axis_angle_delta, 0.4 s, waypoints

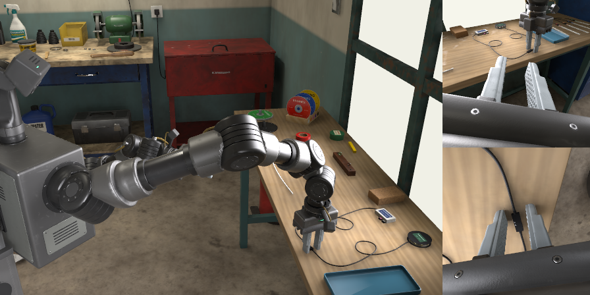R 497 -634 13, 3 5 -100, -88 48 0, 25. L 469 -301 155, 27 -96 -13, -94 -23 -23, 26. Camera -447 -1056 793, 71 56 -43, 61 -79 -1

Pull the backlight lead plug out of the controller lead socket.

right position: 0.0 0.0 -0.3; rotation: -0.32 0.94 0.13 0.1; gripper: 0.0
left position: 0.1 -0.1 -0.1; rotation: 0.48 0.86 0.13 0.1
